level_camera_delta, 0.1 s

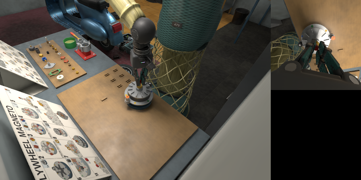R 37 502 522, 0 100 0, -98 0 -21, 12. Base. Camera 655, 2 74 67, 100 -3 0

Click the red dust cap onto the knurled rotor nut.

R500502501500500500488
